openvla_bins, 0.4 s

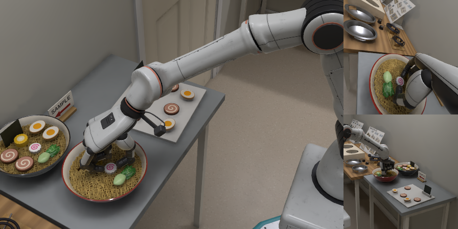R -170 149 1139, -1 72 70, -95 22 -23, 16, tips 24 39 155, 25 92 157, 9 63 95, -14 59 85, -30 57 77. Camera 955, -1 -72 -70

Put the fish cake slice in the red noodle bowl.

128 128 127 128 128 128 29 128 125 129 128 130 129 128 128 128 128 128 128 128 128 129
